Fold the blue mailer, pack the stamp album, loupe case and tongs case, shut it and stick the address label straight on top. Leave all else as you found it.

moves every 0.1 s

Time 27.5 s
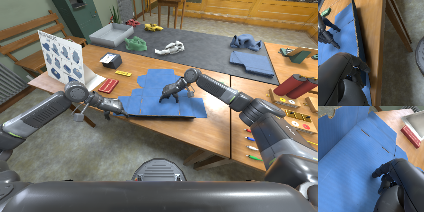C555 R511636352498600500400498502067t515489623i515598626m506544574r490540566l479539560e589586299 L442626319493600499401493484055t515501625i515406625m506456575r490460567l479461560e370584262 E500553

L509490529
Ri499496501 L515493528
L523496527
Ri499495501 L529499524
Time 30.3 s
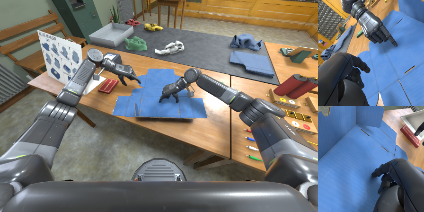C555 R511636351497600500400497503067t517489623i516598626m506544574r490540566l479539560e589586298 L455616372525596513403524505055t515501624i515405625m506456575r490460567l479461560e403588297 E500553

hold
Ri499495501
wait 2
L499500500
L498500499
hold
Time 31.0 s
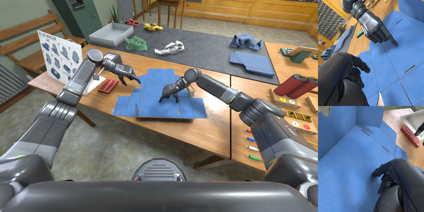C555 R511636351498600500400498503067t516489623i516599626m506544574r490540566l479539560e589586298 L455616372525596513403524505055t515501624i515405625m506456575r490460567l479461560e403588297 E500553

Ri499496501
L500499500
Ri499496500
Ri499497500
Li500502501
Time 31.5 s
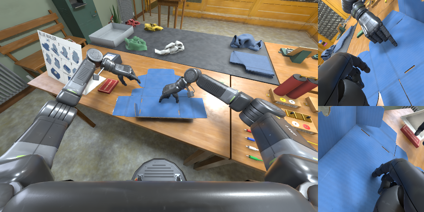C555 R511636351498600500400498502067t516489623i515599625m506544574r490540566l479539560e589586298 L455616372525596513403524505055t515501624i515405625m506456575r490460567l479461560e403588297 E500553

L500504500t500496499i500508495
L500512500t500492495i500513487
Ri499496501 L500521500t500489488i500506492
Ri499495501 L500529500t500495493i500503493
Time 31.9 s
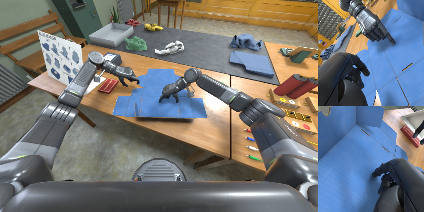C555 R511636351498600500400498503067t516489623i515599625m506544574r490540566l479539560e589586298 L455621372525596513403524505040t515492619i515418615m506456575r490460567l479461560e404589297 E500553

L500529500t500497493
L499524500t500498499i501503498m500500499r500500499l500500499
Ri499495501 L499515500t500494499i501505499m500500497r500500497l500500498
Ri499494501 Lt500499498i500499500m500501500r500500499l499500500
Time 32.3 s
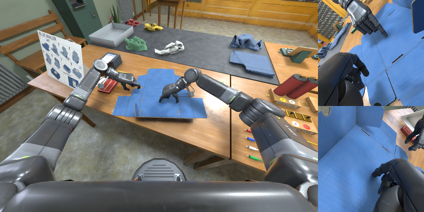C555 R511636351498600500400498502067t516489623i515599625m506544574r490540566l479539560e589586298 L455631372525596513403524505034t515487614i515420613m506456573r490460565l479461559e406593296 E500553

L500501500m500500501r500500501l500500501
hold
Ri499493501 Li500499500
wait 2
Ri499492502
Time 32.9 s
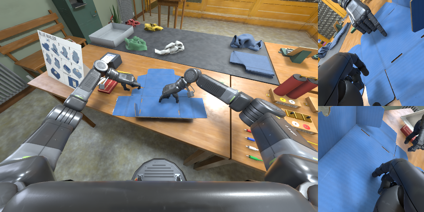C555 R511636351498600500400498502067t516489623i515599625m506544574r490540566l479539560e589586298 L455631372525596513403524505036t515488612i515418613m506456574r490460566l479461560e406593296 E500553

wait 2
Ri499493501
hold
L500503500
Ri499494501 L500510501
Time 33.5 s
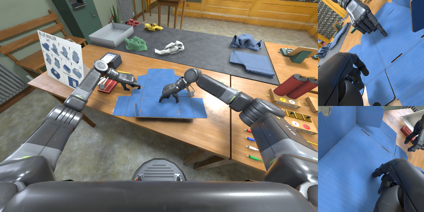C555 R511636351497600500400497502067t516489623i515599626m506544574r490540566l479539560e589586298 L455631372525596513403524505036t515488612i515418613m506456574r490460566l479461560e406593296 E500553

L501516501500501500500
Ri499493501 L501516500
L502511500
L504505500
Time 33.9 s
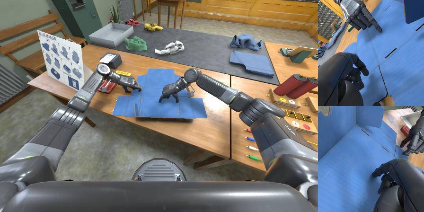C555 R511636351498600500400498502067t516489623i515599625m506544574r490540566l479539560e589586298 L456637372525596513403524506036t515488611i515418613m506456574r490460566l479461560e408594296 E500553

L506502500
L507501500
L507501500
L506501499
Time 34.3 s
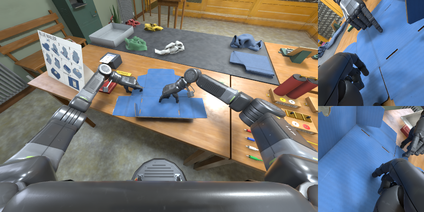C555 R511636352498600500400498502067t516489623i515599625m506544574r490540566l479539560e589586298 L457637372524596513403524506037t515489611i515418613m506456574r490460566l479461560e409594296 E500553

L506500499e499499501
L505499499
Ri500493502 L505496500t500498500
L505492500500501497500
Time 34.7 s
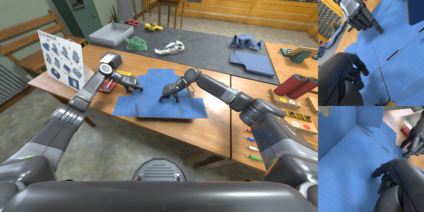C555 R511636351497600500400497502067t516489622i515598626m506544574r490540566l479539560e589586298 L458636372524596513403523506039t515491612i515418613m506456574r490460566l479461560e408594296 E500553

L505487500t499496499
L507484499500500499500
Ri499495501 L510482499500500503500t499494499
L515482499500500506500t499494498
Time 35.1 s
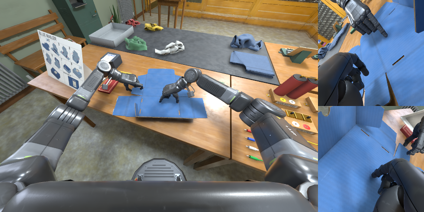C555 R511636351497600500400497503067t517489622i516598626m506544574r490540566l479539560e590586298 L459631372524596513403523506039t515491613i515418613m506456574r490460566l479461560e408592297 E500553

Ri499496500 L519482499500499507500t499493498
Ri499497500 L523484499500499506500
Ri499498500 L526486499500500505500t500492497
Ri500498500 L529490499500500504500
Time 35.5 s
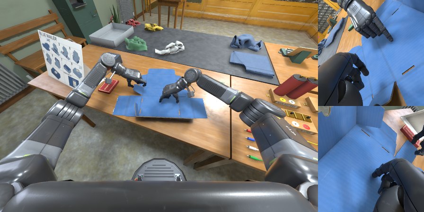C555 R511636352497600500400497503067t517489622i515598625m506544574r490540566l479539560e590587299 L465623372514598514401513504037t514489612i515418613m506456574r490460566l479461560e409589300 E500553

Rt502503500 L530495499499499501500t500493498
Ri500497501 L529500499499498498500
Ri500496501 L525503500499496494500t501499502
Ri500495501 L521505500499495491500t501502503
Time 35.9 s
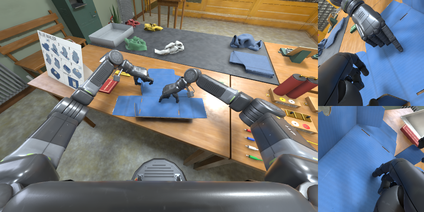C555 R511636352498600500400498503067t516489622i515600625m506544574r490540566l479539560e589586299 L475620372514598514401514501029t514481608i515418613m506456574r490460566l479461560e412589301 E500553

Ri500494501 L518506501500495489500t501505504
L516508500501496487500t501508504
Ri500493502 L514509500501497486500t501509504
L513509500501497485500t500508503
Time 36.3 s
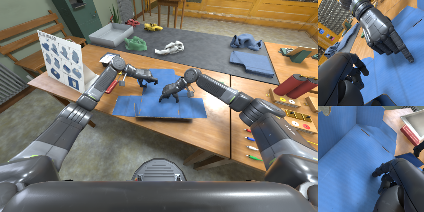C555 R511636351497600500400497503068t517489622i515599625m506544574r490540566l479539560e589586298 L483622372529595516405530496034t515487612i515418613m506456574r490460566l479461560e414595298 E500553

Ri501493502 L512508500501497486500t500505501
L510510499501498489500
Ri500493501 L509511499501499491500
L507511500501500493500t500500499
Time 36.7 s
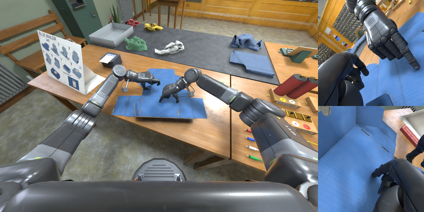C555 R511636351497600500400497503068t517489622i516599626m506544574r490540566l479539560e589586298 L488626372543588518411545494039t515491613i515418613m506456574r490460566l479461560e417602294 E500553

Ri500494501 L506512500501500496500
L504510500501500498500t500498500e503503498
L503506499500500498500t500498500e501501499
L500495499t500498500
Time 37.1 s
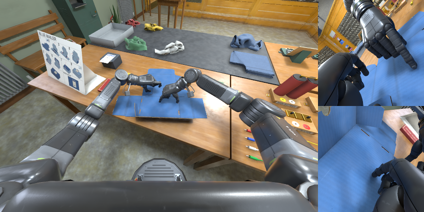C555 R511636351497600500400497503068t517489622i516599625m506544574r490540566l479539560e589587298 L490630372547586519413549494038t515490612i515418613m506456574r490460566l479461560e418604293 E500553

Rt501503501 L499482499
L498467499
Ri500493502 L494459496500501501500t500499499
Ri500493501 L486458490500501502500
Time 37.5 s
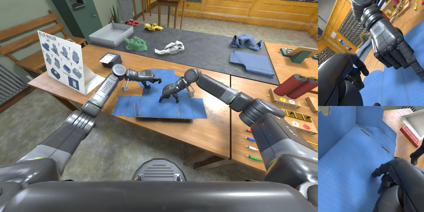C555 R511636351497600500400497503068t517489622i516598626m506544574r490540566l479539560e589586298 L489619371547586519413549494036t515488612i515418613m506456574r490460566l479461560e415601295 E500553

L475467482500502503500
L463478474500504504500
R500507497 L455489467500505505500
R499498497 L450494463499505505500t500500501e457495474
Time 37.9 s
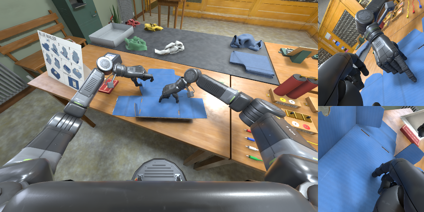C555 R511636351497600500400497503068t517488622i515598625m506544574r490540566l479539560e589586298 L476609361543589517410544498036t515488611i515418613m506456574r490460566l479461560e402598289 E500553

R491489496i500493502 L449497462499505506500e457492471
R475483494500502498500 L449497461499505506500
R459482491501503499500t498499501i500505500 L450499461499505506500
R448490489500503500500t498498500i500511497e471496515 L452506462499505505500
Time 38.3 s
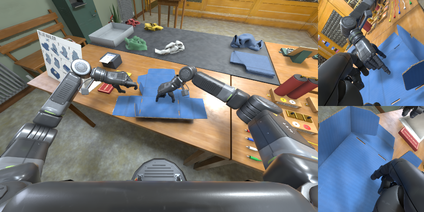C555 R502631349500600500400500505063t518491623i515594627m506544574r490540566l479539560e585585301 L456608345536592514407536504036t515488612i515418613m506456574r490460566l479461560e386595276 E500553

R443496489500503500500t498497500i500512497 L454515465499504504500
R446501491500503500500 L459526469
R455506492501503500500t499499500 L465534473500502501500
R474514494 L474538478
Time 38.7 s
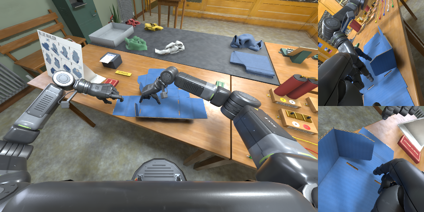C555 R481631345500600499400500509072t516488623i515606624m506544574r490540566l479539560e571585306 L438618333534593512406533507036t515488612i515418613m506456574r490460566l479461560e376593261 E500553

R489519496 L483536484
R499518499 L491528491
R501512499 L497517497
R502509499 L500508499
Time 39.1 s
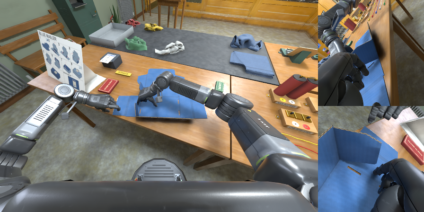C555 R477636345499600500400499510073t515486622i515605624m506544574r490540566l479539560e568588306 L433629329534593512406533508036t515488612i515418613m506456574r490460566l479461560e375595255 E500553

hold
R502509500499500500500
Rt500503501i500501500
R503509499t500504501
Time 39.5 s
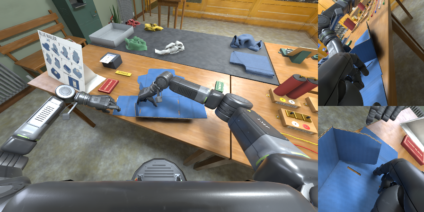C555 R477636345499600500401499510074t515485622i515604624m506544574r490540566l479539560e568588306 L433630329533593512406533508036t515488612i515418613m506456574r490460566l479461560e375595255 E500553

hold
Rt500505502
Ri501502499 L501499501
Rt501506502i501503499
hold
Rt501507502
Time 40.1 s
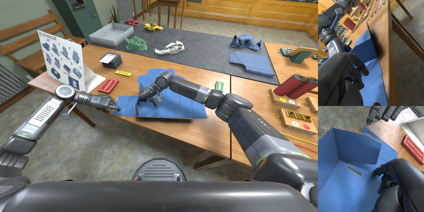C555 R477636345499600500401499510074t515486622i515605624m506544574r490540566l479539560e568588306 L433630329533593512406533508036t515488612i515418613m506456574r490460566l479461560e375595255 E500553

L501499501
Rt501507502
L501500501
Rt501508502 L501506501
L502514502
Ri501502499 L502517502
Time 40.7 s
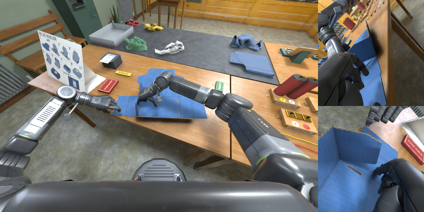C555 R477636345500600500401500510073t515486622i515606624m506544574r490540566l479539560e568588306 L433633329533593512406533508036t515488612i515418613m506456574r490460566l479461560e376597256 E500553

L502514501
Rt501509502 L504507500
L506502500
Rt500508502i500503499 L508501500e500499503
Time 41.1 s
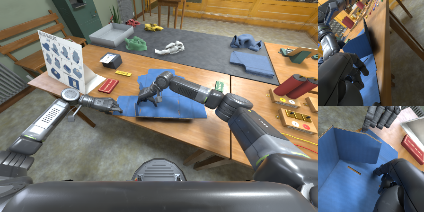C555 R477636346500600500401500510073t515487622i516605624m506544574r490540566l479539560e568588306 L434636330533593512406532508036t515488612i515418613m506456574r490460566l479461560e377598256 E500553

Rt500506501 L508501500
Rt500505501 L507501500t501500500
L507501500
L507499500499501499500
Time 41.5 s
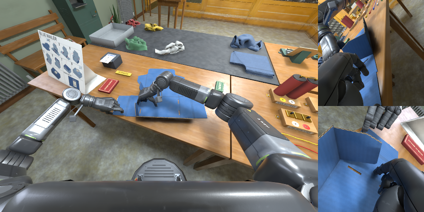C555 R477636346500600500401500510074t515487622i515606623m506544574r490540566l479539560e568587306 L436636330532594513405532508038t515490612i515418613m506456574r490460566l479461560e377598256 E500553

L506497500499501497500t500497500
L504493499499502491500
L502487499499502485500t500495499
L504483499499502486500t499494498
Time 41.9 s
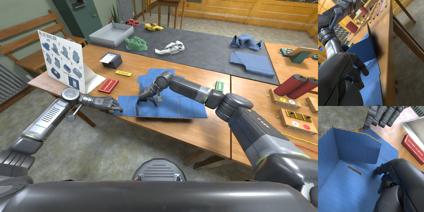C555 R478636345500600500400500510074t515487622i515606623m506544574r490540566l479539560e568587306 L436633329541590511409541509040t516492613i515418613m506456574r490460566l479461560e377599256 E500553

Ri500501500 L507481500500502491500t499493498
L512481500
L516480500500501497500t499493498
L520481500t498493497
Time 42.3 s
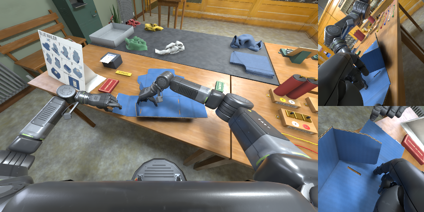C555 R478636346500600500400500510074t514486622i515606624m506544574r490540566l479539560e569588306 L438625329548587511412547510038t516490612i515418613m506456574r490460566l479461560e377598257 E500553

L523484499t498493498
Rt502506501 L526488499
L527491500
Rt503505501i501500500 L527495500t500500502
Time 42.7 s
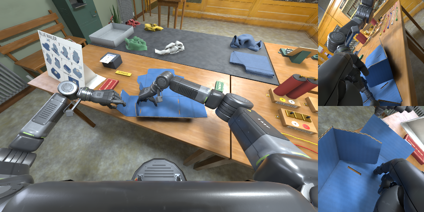C555 R477636346500600500400500510073t514487622i515607623m506544574r490540566l479539560e568588306 L446619329548587511413548510031t515483609i515418613m506456574r490460566l479461560e378598259 E500553

L526497500
L524500500499500498500t500503503
L522502500t500505503
Rt503506502 L520504500500501496500t500506503e507507503
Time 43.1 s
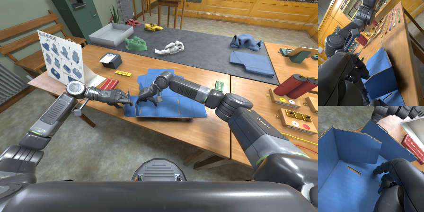C555 R477636346500600500400500510074t514486622i516606623m506544574r490540566l479539560e568587306 L455618328549586510413549510032t514484611i515418613m506456574r490460566l479461560e381601261 E500553

Ri500499501 L518504500500501494500t500505502
L514505499500501493500t500503501
Rt503506501 L511505499500501492500
L509505500500501492500
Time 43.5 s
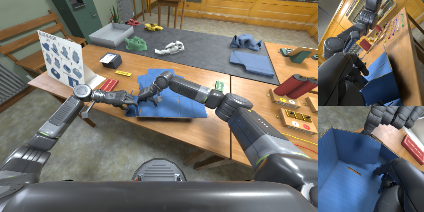C555 R477636346499600500400499510074t514486622i516605624m506544574r490540566l479539560e568588306 L461620328557581509418556511037t514489613i515418613m506456574r490460566l479461560e384604261 E500553

L506504500499501493500
L498495500t501500500
L488483501t501499499
Rt503506502i499500500 L473473502
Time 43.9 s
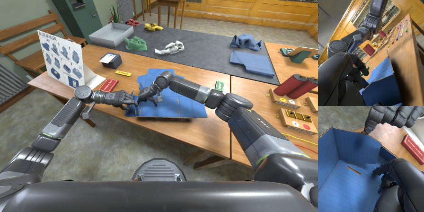C555 R477636345500600500400500510073t515486622i516605624m506544574r490540566l479539560e568587306 L460618328562578508422561511038t515490612i515418613m506456574r490460566l479461560e384605260 E500553

L460468502
L459472502
Rt504506502 L466480502
Rt504507502i500501500 L480490501
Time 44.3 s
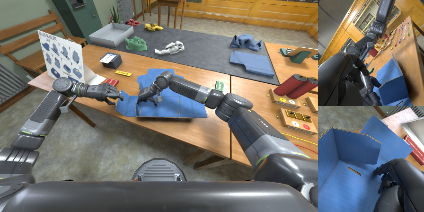C555 R477636345499600500400499509074t514485622i515605624m506544574r490540566l479539560e568588306 L445607329562578509422561512037t515489612i515418613m506456574r490460566l479461560e378599259 E500553

Rt504506502 L492496501500500500500
hold
hold
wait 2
Rt504506501
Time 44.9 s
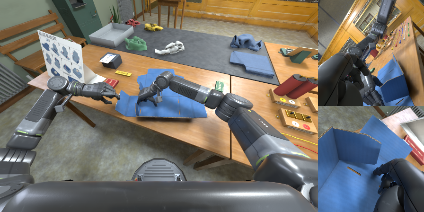C555 R477636345499600500400499509073t515486622i515605624m506544574r490540566l479539560e568588306 L443606329562578509422561512037t515489612i515418613m506456574r490460566l479461560e378598259 E500553

Ri500502499
hold
Rt506505501
Rt505505501
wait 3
R501502499t504505501 Lt500502504i500497505
